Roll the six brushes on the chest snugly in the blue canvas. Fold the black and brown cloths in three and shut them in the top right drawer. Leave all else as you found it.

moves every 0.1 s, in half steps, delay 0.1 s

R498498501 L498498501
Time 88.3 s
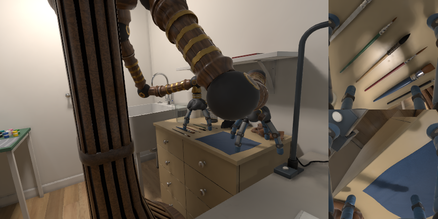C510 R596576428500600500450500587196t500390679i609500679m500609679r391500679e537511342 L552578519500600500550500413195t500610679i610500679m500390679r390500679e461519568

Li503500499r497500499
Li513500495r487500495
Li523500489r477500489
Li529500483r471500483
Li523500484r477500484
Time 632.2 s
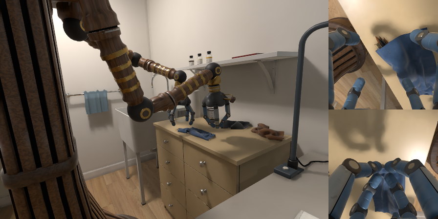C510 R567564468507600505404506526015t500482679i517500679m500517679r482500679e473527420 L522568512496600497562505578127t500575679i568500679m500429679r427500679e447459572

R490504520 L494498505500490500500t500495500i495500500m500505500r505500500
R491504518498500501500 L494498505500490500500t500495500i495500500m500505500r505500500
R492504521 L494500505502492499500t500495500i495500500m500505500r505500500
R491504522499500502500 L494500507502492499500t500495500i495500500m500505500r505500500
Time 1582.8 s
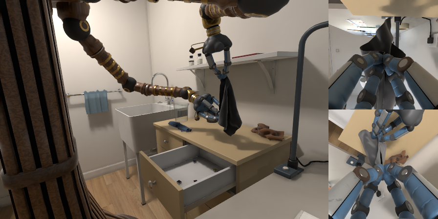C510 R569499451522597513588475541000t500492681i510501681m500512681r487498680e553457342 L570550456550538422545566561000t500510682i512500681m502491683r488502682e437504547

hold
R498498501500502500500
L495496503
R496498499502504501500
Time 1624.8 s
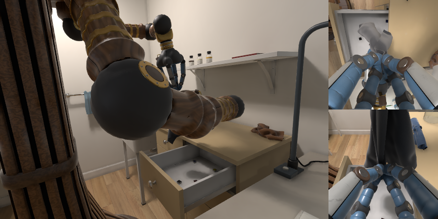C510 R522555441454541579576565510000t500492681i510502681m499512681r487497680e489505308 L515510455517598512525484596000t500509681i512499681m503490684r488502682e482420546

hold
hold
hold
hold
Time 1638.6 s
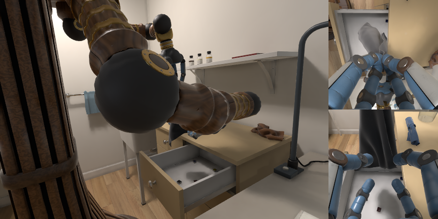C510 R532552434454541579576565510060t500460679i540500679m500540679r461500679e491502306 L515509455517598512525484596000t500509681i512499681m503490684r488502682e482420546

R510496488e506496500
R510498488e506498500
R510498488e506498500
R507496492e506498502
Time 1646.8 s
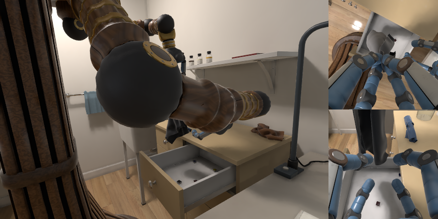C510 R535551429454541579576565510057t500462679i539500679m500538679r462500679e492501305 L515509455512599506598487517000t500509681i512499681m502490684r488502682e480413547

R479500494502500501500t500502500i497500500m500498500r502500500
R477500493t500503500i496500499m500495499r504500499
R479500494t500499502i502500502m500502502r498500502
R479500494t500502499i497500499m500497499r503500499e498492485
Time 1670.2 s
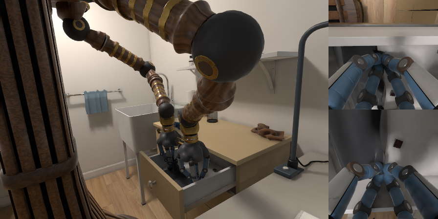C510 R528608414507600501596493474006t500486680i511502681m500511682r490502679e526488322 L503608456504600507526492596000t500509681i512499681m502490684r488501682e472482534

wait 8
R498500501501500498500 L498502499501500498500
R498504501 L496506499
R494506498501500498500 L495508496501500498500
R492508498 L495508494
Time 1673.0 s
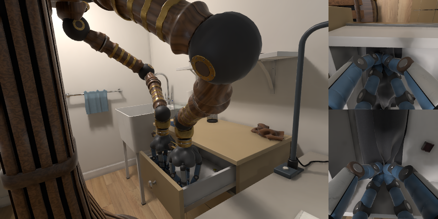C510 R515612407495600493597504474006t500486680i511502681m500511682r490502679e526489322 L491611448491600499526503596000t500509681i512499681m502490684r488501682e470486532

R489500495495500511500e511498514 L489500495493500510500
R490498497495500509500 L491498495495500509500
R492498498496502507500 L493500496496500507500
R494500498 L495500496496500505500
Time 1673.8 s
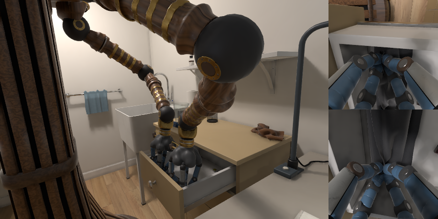C510 R513612405487598488596510473006t500486680i511502681m500511682r490502679e528489325 L489611446483598495526510596000t500509681i512499681m502490684r488501682e469487533

hold
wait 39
R499498502502500499500 L499500502501500496500
R503498503504500495500 L503500503504500495500
R507498504505500491500 L507498506504500493500
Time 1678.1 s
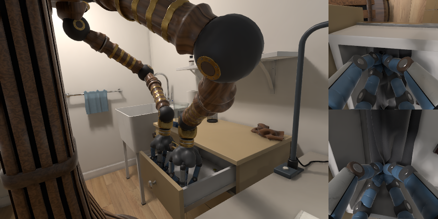C510 R514612406489599490596508474006t500486680i511502681m500511682r490502679e527489324 L490612447486599496526507596000t500509681i512499681m502490684r488501682e470487533

R508500507505500489500 L508498507505500489500
R508500507506500487500 L508500507506500487500
R508500507508500488500 L508500507508500488500
R507500506508500488500 L507500506508500488500
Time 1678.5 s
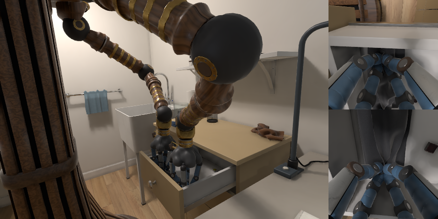C510 R516612407497600494596502474006t500486680i511502681m500511682r490502679e525489322 L492612448493600500526501596000t500509681i512499681m502490684r488501682e470486532

R503502503506500487500 L505502504508500488500
R501502502506500487500 L501504502506500487500
R501504504507500490500 L501504502505500489500
R501504502504500493500 L501504502505500491500
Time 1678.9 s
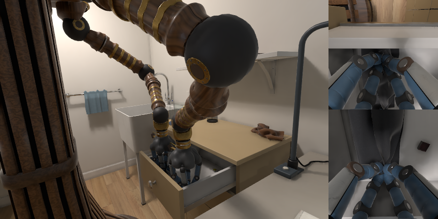C510 R517613408505600499596495474006t500486680i511502681m500511682r490502679e522491319 L494613449502600505526495596000t500509681i512499681m502490684r488501682e471487531

R500504500502500494500 L499504502
hold
R498500501 L498500499501500498500
L498500499
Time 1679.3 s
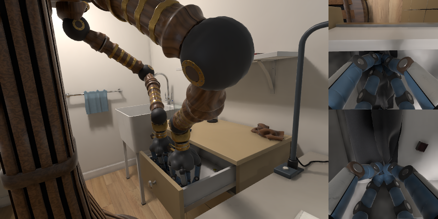C510 R518614408507600500596493474006t500486680i511502681m500511682r490502679e521491319 L494613449504600506526493596000t500509681i512499681m502490684r488501682e471487530

hold
hold
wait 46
R498500499499500502500 L496498501499498504500e504494499
R496500499496500507500 L494500498496498507500e504494501
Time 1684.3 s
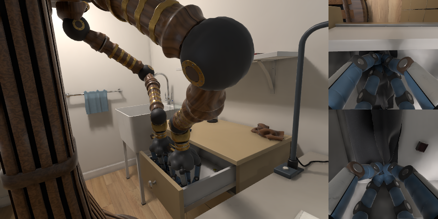C510 R517614408506600500596494474006t500486680i511502681m500511682r490502679e521491319 L494613449503600506526494596000t500509681i512499681m502490684r488501682e471487530

R494500498493500510500 L494500498493500510500
R492500498492500514500e525492522 L494500498492500514500
R493500496491500516500 L492500498491500516500
R492500498491500516500 L490500497491500516500
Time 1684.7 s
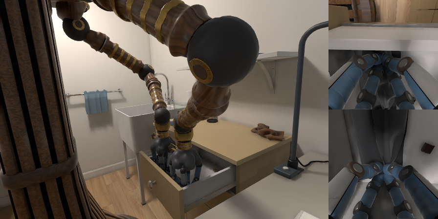C510 R516614407497600494597502474006t500486680i511502681m500511682r490502679e525490323 L492614448494600501526501597000t500509681i512499681m502490684r488501682e471487531

R490502497491500516500 L490502497491500516500
R490500497491500516500 L492500498491500516500
R494500498492500512500 L494500498492500512500
R494500498495500509500 L494500498493500508500
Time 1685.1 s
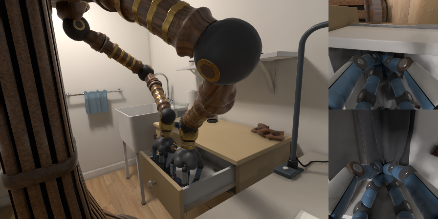C510 R514614406485598488596511473006t500486680i511502681m500511682r490502679e528490327 L491614447482598494525511596000t500509681i512499681m502490684r488502682e470487532

hold
R496498501499500502500
hold
hold
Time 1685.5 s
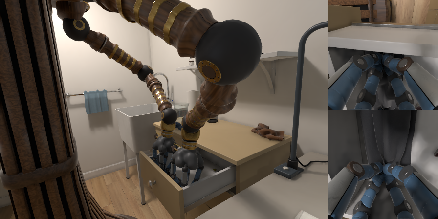C510 R514615406483598487596513473006t500486680i511502681m500511682r490502679e528490327 L490614447481598493525512596000t500509681i512499681m502490684r488502682e469488532

hold
Rt500515491i478498486m500476485r519498488 Lt500483490i476501486m498527485r524498485
Rt500510494i487498491m500485490r511498493 Lt500491493i485501490m498517490r515498490
Rt500501497i500498496m500499495r499498497 Lt500503497i499501496m498498497r502499495
Rt500496499i507498498m500509498r492498500 Lt500513500i506501497m498492495r494499497
Rt500496499i508498499m500508497r491498500 Lt500511500i507501499m497489496r493499498
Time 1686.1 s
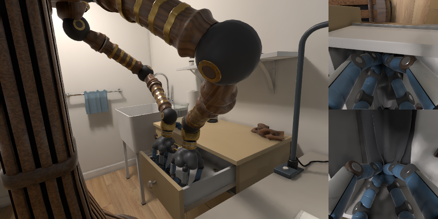C510 R514615406483598487596513473009t500484679i513501679m500513680r488501678e528490328 L490614447481598493525512596005t500513679i514500679m501488681r486501679e469488532

Rt500496500i508499500m500506499r491499501 Lt500509499i506501499m498490496r493499499
Rt500498500i504500501r496500501 Lt500501499i503500500m499495499r496499500
Ri501500500r499500500 Li501500500m500500501r499500500
Rt500501500r501500500 Lt500498499i498500499m500501499r502500499
Lt500494497i491500496m500509496r509500496
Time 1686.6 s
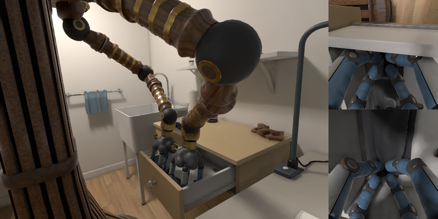C510 R514615406483598487596513473018t500481679i519500679m500519679r480500679e528490328 L490614447481598493525512596018t500519678i518500678m500481678r481500678e469488532

Lt500489494i484500491m500515491r515500492
Lt500490495i485500492m500514492r515500492
Lr510499494
Li491501495m499509495
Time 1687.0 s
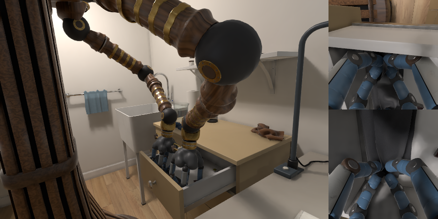C510 R514615406483598487596513473018t500482679i519500679m500519679r481500679e528490328 L490614447481598493525512596006t500513676i511499675m502487675r488502675e469488532

Lm499508496r508498495
Lt500496498i492501496m499507497r508498496
Li493501497r507498497
Lm499506497
Lt500497498i495501497m498505497r505498497
Lt500498499i497501498m498503498r503498498
Lt500499500i499501500m498501500r501498500
Li499501500m498500500r501498500
Lt500499500i500501500m499500500r500499500
Lt500500501i500501500m499500500r500499500
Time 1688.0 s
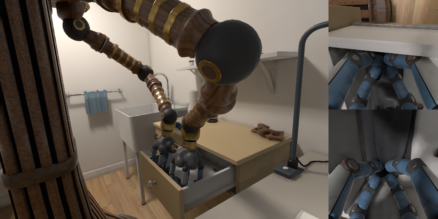C510 R514615406483598487596513473018t500482679i519500679m500519679r481500679e528490328 L490614447481598493525512596009t500514677i512499676m501486676r487501676e469488532

Lt500501501i501501501m499499501r499499501
Li502501501m499498501r498499501
Lt500501500i502500501m500498501r498499501
Lm500499501
Li501500501m500499501r499500501
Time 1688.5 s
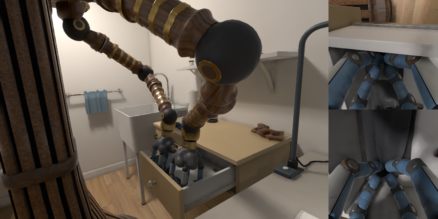C510 R514615406483598487596513473018t500482679i519500679m500519679r481500679e528490328 L490614447481598493525512596013t500516678i515500678m500483678r484500678e469488532

Lt500501501i501500501r499500501
L496498499499500502500i501500501m500499501r499500501
R494494498498500501500 L495496496499500504500t500503501i504500501m500498501r497500501
R490490497496500505500 L491492495497500503500
R488486497496500507500 L489486495496500507500
R487482496495500509500 L488480492495500509500
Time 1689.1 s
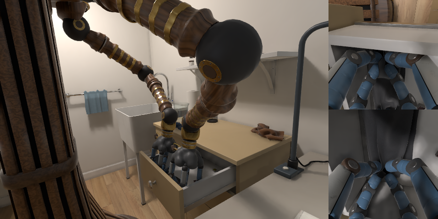C510 R513613406481597486595515473018t500482679i519500679m500519679r481500679e529489328 L489613446478597491525514596017t500519679i518500679m500482679r482500679e469488532

R488474497496500507500 L491474495496500507500e507488506
R494468498e513484498 L496468499
R500462500500500500500e513478491 L499462502498500499500
R502456501502500499500e508476486 L501458504499500496500
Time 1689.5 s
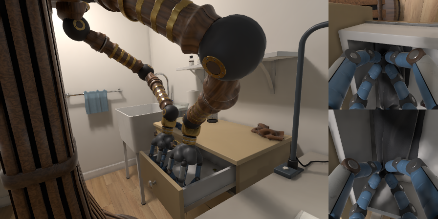C510 R512606405478596484595518473018t500482679i519500679m500519679r481500679e531486327 L488606445475596489524517595018t500519679i519500679m500481679r481500679e470484535

R501456502503502497500e505476483 L501456504
R504456501503502497500 L501456504501500496500
R504456501504500495500 L501456504502498494500
R504458501506500493500 L503458505502500492500
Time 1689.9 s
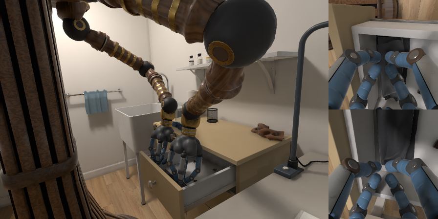C510 R513598405480597486595516473018t500482679i519500679m500519679r481500679e532481322 L489598446478597489525516596018t500519679i519500679m500481679r481500679e471479539

R506458502506500493500 L504458507505500491500
R508458502504500493500 L504458507505500491500
R510458503504500493500 L505458510504500493500
R511460505504500493500 L507460510504500493500
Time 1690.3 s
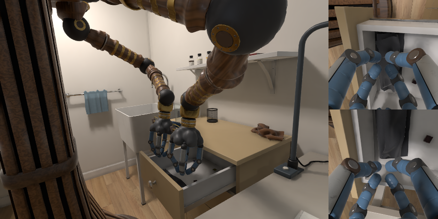C510 R515588406486599491596512473018t500482679i519500679m500519679r481500679e532476317 L491587448485599492525511596018t500519679i519500679m500481679r481500679e472473543

R512460503504500493500 L509460513505500491500e509468511
R514460502504500493500 L507460512504500493500e509468511
R513462504504500493500 L509462511504500493500e507472510
R513466504504500493500 L509466511502500492500e504478509
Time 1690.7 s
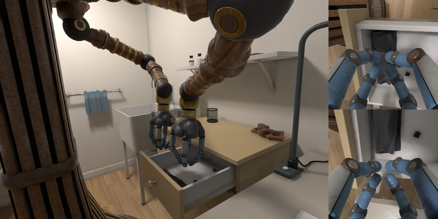C510 R518580407490599494596508474018t500482679i519500679m500519679r481500679e532472314 L493580450490599495526507596018t500519679i519500679m500481679r481500679e473467545

R512470503504500493500 L507472512502500494500
R510476503504500495500e506482495 L505476510502500494500
R507482504 L504482507
R506486502501500498500 L503486505502500499500
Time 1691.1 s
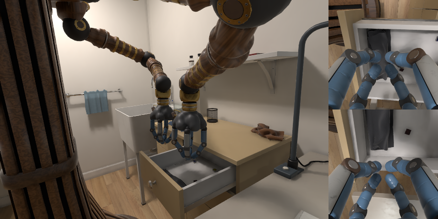C510 R521574408494600497596505474018t500482679i519500679m500519679r481500679e532468312 L495574453495600497526504597018t500519679i519500679m500481679r481500679e473463548

R502492501501500498500
hold
hold
L498498501
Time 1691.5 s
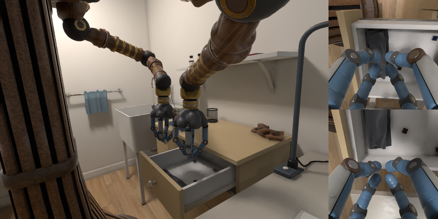C510 R522573408495600497596504474018t500482679i519500679m500519679r481500679e532467312 L496573453495600498526504597018t500519679i519500679m500481679r481500679e474462547

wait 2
R501496502501496498500t500494500i505500500m500506500r494500500 L499496504499500498500t500506500i506500500m500494500r494500500
R505494504501492498500t500488500i511500500m500511500r489500500 L500494508t500511500i511500500m500489500r489500500
R507492504501488498500t500484500i516500500m500516500r484500500 L500492513501500498500t500516500i516500500m500484500r484500500
R509492505501486498500t500484500i517500501m500516501r484500501 L502490513499500498500t500515500i517500500m500483500r483500500
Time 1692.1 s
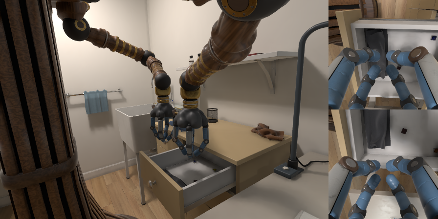C510 R523572408496600498598503479038t500471679i528500678m500528678r472500678e534466313 L496572455496600497526503597038t500530679i528500679m500472678r472500679e473461549

R511490505501484498500 L502488515499500496500t500510500
R513488506501482498500i506500500 L503486518499500496500
R515488506501480498500 L505484520499500496500
R517486507501478496500 L506482523499500496500
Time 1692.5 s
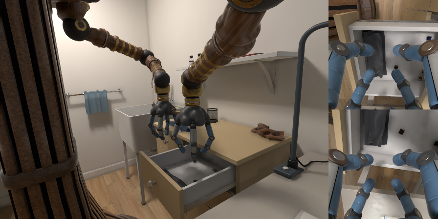C510 R527570409498600498600502493059t500460679i539500679m500539679r461500679e537462315 L497569458499600497526503596060t500539679i540500679m500460678r460500679e470459553

R519484508499474496500 L507482525497500495500
R521484508499472496500 L507480525498500493500
R522484509501472496500e525464522 L509480528498500493500
R522484509501470496500 L511480528498500493500
